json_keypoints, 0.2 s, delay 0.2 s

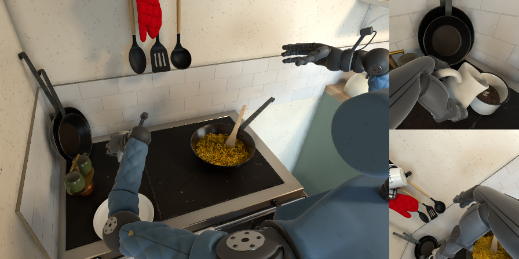R 514 -152 492, 30 93 -20, 94 -33 -9, 96, tips 17 -13 122, 29 106 124, 6 107 125, -18 107 121. L 697 372 113, 48 -27 -83, -42 -91 5, 64, tips 16 -8 123, 27 -85 125, 6 -90 124, -16 -86 121. Camera -94 414 803, 73 -30 -62, -36 -93 3
{"right": {"points": [477.2, -263.3, 515.4, 459.1, -132.6, 496.9, 568.2, -170.5, 486.2], "thumb": [16.8, -12.7, 121.9], "index": [29.1, 105.9, 123.5], "middle": [5.6, 107.0, 124.6], "ring": [-18.0, 106.8, 121.1]}, "left": {"points": [639.5, 404.5, 213.3, 679.7, 333.7, 115.7, 715.0, 409.4, 111.2], "thumb": [16.0, -7.6, 123.5], "index": [27.1, -85.3, 124.6], "middle": [5.6, -90.1, 124.3], "ring": [-16.1, -86.3, 121.3]}}

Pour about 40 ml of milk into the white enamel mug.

{"right": {"points": [477.1, -263.5, 515.4, 459.1, -132.7, 496.9, 568.2, -170.6, 486.2]}, "left": {"points": [639.2, 404.5, 214.6, 682.5, 340.6, 116.5, 711.4, 402.7, 112.8], "thumb": [20.2, -48.6, 114.6], "index": [25.1, -62.6, 121.6], "middle": [5.6, -75.1, 122.3], "ring": [-16.0, -80.7, 120.4]}}
